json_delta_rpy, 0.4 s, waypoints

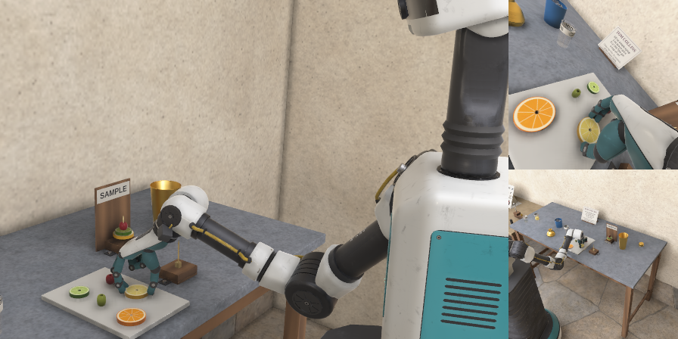R 584 -382 27, 0 0 -100, 100 9 0, 45, tips 15 17 125, 23 77 126, 6 76 125, -10 41 59, -21 40 54. Base. Camera 98 688 635, 21 -94 -27, -97 -24 6

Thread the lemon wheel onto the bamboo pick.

{"arm": {"position": {"x": -12.4, "y": -33.9, "z": 40.0}, "rotation": {"roll": 0.0, "pitch": 0.2, "yaw": -7.3}, "grip": 0.32, "thumb": {"thumb_x": 1.0, "thumb_y": 11.6, "thumb_z": -1.3}, "index": {"index_x": -0.3, "index_y": -5.7, "index_z": -0.6}, "middle": {"middle_x": 0.0, "middle_y": -5.2, "middle_z": -1.1}, "ring": {"ring_x": -0.1, "ring_y": 0.3, "ring_z": -1.2}, "little": {"little_x": -0.2, "little_y": 1.6, "little_z": -3.0}}}
